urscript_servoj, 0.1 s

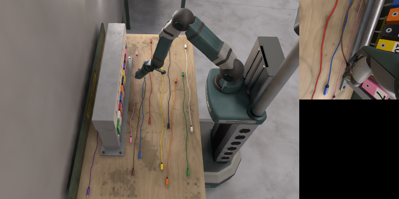R joints 24 48 119 -26 -82, 523 -243 54, 15 -72 -68, 75 53 -40, 3, tips 18 33 106, 18 57 108, 6 45 63. Torso joints 703. Base. Camera 433 794 1340, 2 -54 -84, -100 -3 0
servoj([0.4232, 0.8327, 2.0856, -0.4514, -1.4318])
rq_move(248)
set_thumb([0.018, 0.033, 0.106])
set_index([0.018, 0.057, 0.108])
set_middle([0.006, 0.045, 0.063])
set_torso([0.703])
set_base([0.000, 0.000, 0.0000])

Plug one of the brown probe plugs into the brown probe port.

servoj([0.4208, 0.8020, 2.0963, -0.3990, -1.5836])
rq_move(255)
set_thumb([0.018, 0.039, 0.103])
set_index([0.019, 0.051, 0.105])
